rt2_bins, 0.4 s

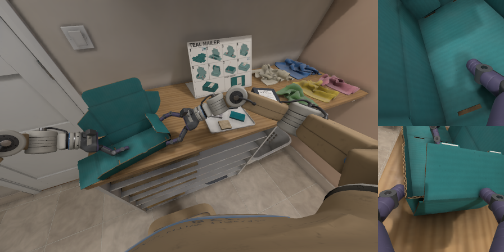R 443 -22 67, 9 88 -47, 96 6 29, 96, tips 0 -53 146, 0 60 147. L 480 158 29, 20 -82 -54, -95 -2 -32, 68, tips 0 42 146, 0 -43 147. Base. Camera 97 -21 481, 63 -19 -75, -28 -96 0

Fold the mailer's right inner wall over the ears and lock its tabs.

0 126 136 134 122 106 164 255 128 159 120 128 86 113 128 128 128 128 128 128 100 128 128 128 128 128 128 128 128 128
